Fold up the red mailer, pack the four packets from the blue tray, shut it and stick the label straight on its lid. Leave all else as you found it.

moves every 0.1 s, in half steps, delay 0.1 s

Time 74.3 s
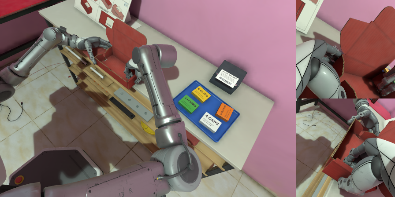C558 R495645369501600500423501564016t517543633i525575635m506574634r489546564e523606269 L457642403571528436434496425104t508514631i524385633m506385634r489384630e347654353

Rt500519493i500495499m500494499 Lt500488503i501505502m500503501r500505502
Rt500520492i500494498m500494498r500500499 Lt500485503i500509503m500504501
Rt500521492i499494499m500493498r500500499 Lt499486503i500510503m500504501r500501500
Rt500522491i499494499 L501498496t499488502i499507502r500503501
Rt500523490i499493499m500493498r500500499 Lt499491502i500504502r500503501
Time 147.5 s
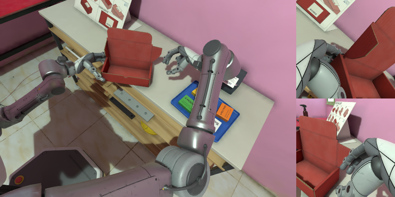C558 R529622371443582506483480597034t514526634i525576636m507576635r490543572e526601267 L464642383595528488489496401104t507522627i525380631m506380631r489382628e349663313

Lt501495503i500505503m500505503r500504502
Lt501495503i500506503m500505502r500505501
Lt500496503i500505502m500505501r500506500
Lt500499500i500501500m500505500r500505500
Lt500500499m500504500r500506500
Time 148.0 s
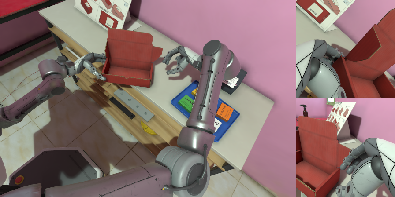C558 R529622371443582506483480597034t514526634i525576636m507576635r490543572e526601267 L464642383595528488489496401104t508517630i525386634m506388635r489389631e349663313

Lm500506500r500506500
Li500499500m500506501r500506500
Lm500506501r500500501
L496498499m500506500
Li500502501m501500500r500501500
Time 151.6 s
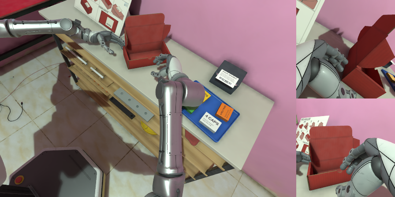C558 R516624370447571547530464588034t514526634i525576636m507576635r490543572e517625242 L470642415570527434432495427058t514478635i525396636m506412636r489400631e337614396

Lt501496500i500503500m500505500r500504500
Lt501497500i500505500m500505500r500504500
Lt501497500m500505500r500505500
Lt501497500i500504500m500505500r500505500
Li500505500m500505500r500505500
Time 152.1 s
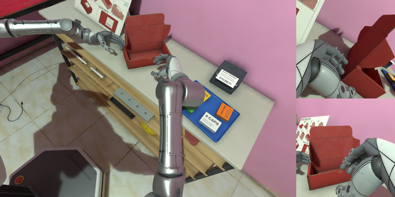C558 R516624370447571547530465588034t514526634i525576636m507576635r490543572e517624242 L470642415570527434432495427046t515473635i524402635m506421635r489407632e337614396

Lt501497500i500505500m500505500r500505500
Lt501497500m500505500r500505500
Lt501496500i500505500m500505500r500505500
Li500505500m500505500r500505500
Lt501497500i500505500m500505500r500505500
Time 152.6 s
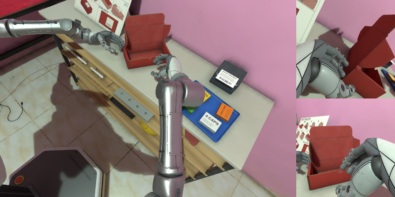C558 R516624370447571547530465588034t514526634i525576636m507576635r490543572e517624242 L470642415570527434432495427035t515469635i524408635m506429635r489415632e337614396

Lt501496500i500505500m500505500r500506500
Li500505500m500505500r500506500
Lt501496500i500505500m500505500r500506500
Lt501496500i500505500m500505500r500506500
Lt501496500i500505500m500505500r500506500
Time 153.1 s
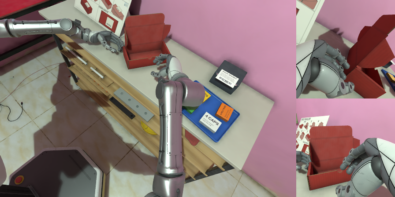C558 R516624370447571547530465588034t514526634i525576636m507576635r490543572e517624242 L470642415570527434432495427021t516464635i524416635m506436636r489424632e337614396

Lt501496500i500505500m500505500r500506500
Lt501496500i500505500m500505500r500506500
Lt501496500i500505500m500505500r500506500
Lt501496500i500505500r500506500
Lt501496500i500505500r500506500
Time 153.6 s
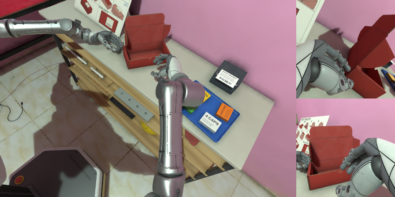C558 R516624370447571547530465588034t514526634i525576636m507576635r490543572e517624242 L470642415570527434432495427008t517458635i524424635m506444636r489433632e337614396

Li500505500r499506500
R501496504499498496500 L496498499t499506500i500511500m500493499r499501500
R506492539490482470500 L477496505500498500500t498510500i500506500m500490500r500495500
R509488576480464444500 L456494509500496500500t498513500i501500500m500489500r500492499
R510484593474458431500 L449496514t498512499i500493499m500487500r500491499
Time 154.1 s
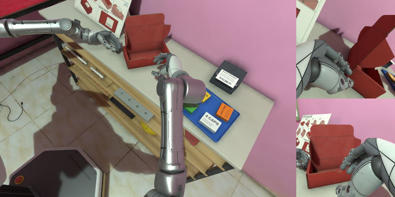C558 R517624374451576542522465591034t514526634i525576636m507576635r490543572e520621247 L468642416570528434433495426006t517459635i524435636m506440635r488438632e335614396

R509486588476460434500 L455496515500498498500t498512500i500489500m500487500r500490500
R509488576481466442500 L468492513t498512500i500489500m500487500r500489500
R504490563485472455500 L478490513t498512500i500488500m500488500r500488500
R499496546490482470500 L484492510t498511500i500489500m500489500r500488500
R495506534495492483500 L491494509t498511499i500489500m500489500r500487500
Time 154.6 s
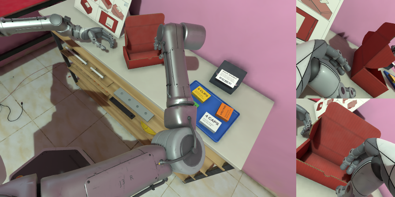C558 R521623395490599512475485596034t514526634i525576636m507576635r490543572e523595280 L458641420572527436434496425041t514478635i525421635m506421635r488422631e327614394

R497526522 L495494505t498511499i500489500m500489500r500488500
R496544514 Lt498511500i500489500m500489500r500488500
R497552506 Lt498512500i500489500m500489500r500489500
R498548500 Lt498511500i500489500m500489500r500489500
R498546498 Lt498511500i500489500m500488500r500490500
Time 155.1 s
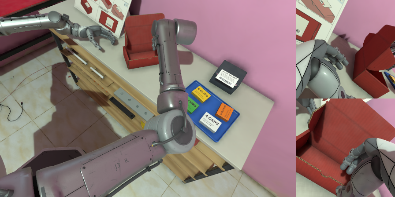C558 R520631401496600509470490595034t514526634i525576636m507576635r490543572e518595287 L456640422571527435434496425075t511495634i525403635m507404636r488403631e326614393

R498542498 Lt498511499i500490500m500488500r500491500
R501526496 Lt498511498i500489498m500489499r500489499
R501508496 Lt499511496i500490496m500489497r500488497
Lt499511495i500490495m500490495r500489496
hold
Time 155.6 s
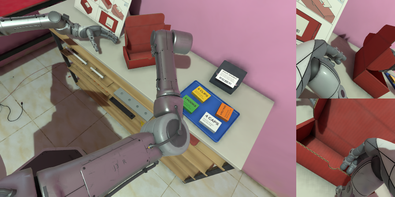C558 R520640401496599510470490595034t514526634i525576636m507576635r490543572e516600287 L456640422571527435434496425104t509512632i525386634m507386635r488386630e326614393

Lt500503498
hold
R501498496
R503496494 L503498496
hold
